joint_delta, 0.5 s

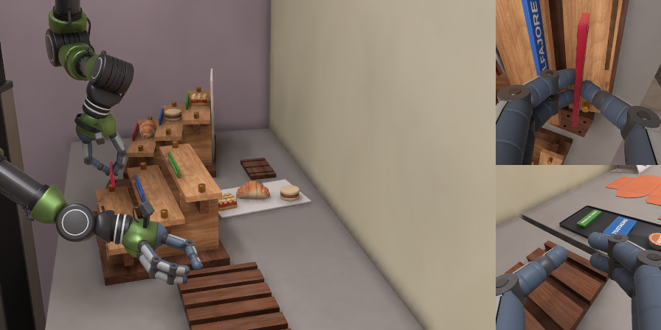R joints 1 -23 80 144 -26 -50, 460 -255 142, 87 -43 -26, -45 -90 0, 21, tips 0 -20 145, 12 18 147, -12 19 147. L joints -50 -27 123 26 -108 79, 186 76 191, 16 17 -97, -91 -36 -21, 0, tips 0 9 144, 12 -9 146, -12 -8 147. Torso joints 816. Base. Camera 746 -1242 753, -16 92 -37, 99 17 0

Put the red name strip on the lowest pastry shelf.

R500500500501500499499t500500500i500501500m500500500 L492595306570550548500t500482491i500517492m500517492 B500500500
